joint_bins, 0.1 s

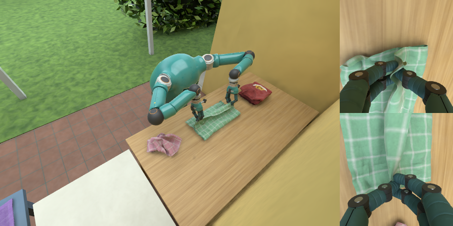R joints 109 75 -54 143 -91 95 -84, 399 -157 888, 31 3 -95, 95 -5 31, 0, tips 0 -3 144, 12 3 147, -12 -3 145. L joints 113 81 -66 136 -93 83 79, 444 170 874, 30 -8 -95, 95 -5 30, 0, tips 0 6 145, 12 -5 146, -12 -5 146. Torso joints 336. Base. Camera 789 -766 1763, -49 43 -76, 64 77 2

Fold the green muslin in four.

126 124 131 129 126 133 132 0 128 128 128 128 128 128 128 128 128 128 129 128 129 128 128 128 0 128 128 128 128 128 128 128 128 128 128 128 128 128
